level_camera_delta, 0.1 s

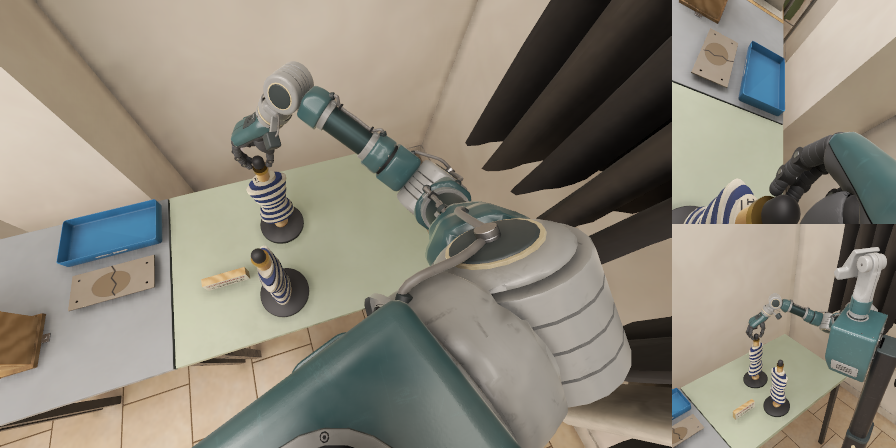R -188 521 429, 1 100 1, -100 1 7, 30, tips 14 24 124, 24 69 125, 6 69 125, -10 40 60, -21 39 55. Base. Head -34 63. Camera 852, 0 89 45, 100 0 0

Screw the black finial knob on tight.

R499499501500438501497t501503500i500497500m500497500r500500506l500500505 B500500500
